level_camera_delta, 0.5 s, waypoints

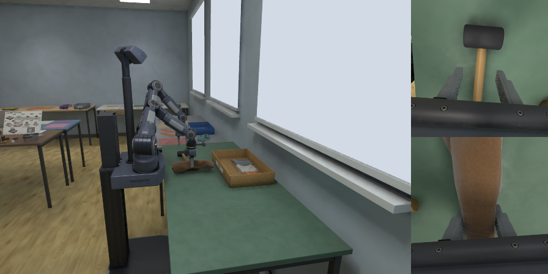R -97 623 1645, 0 100 0, 20 0 -98, 41. L -187 566 1970, 0 100 0, 95 0 30, 51. Base. Camera 688, 0 25 97, 100 0 0

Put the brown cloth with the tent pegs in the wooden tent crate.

R511471502500500500496 L500500500 B500500500
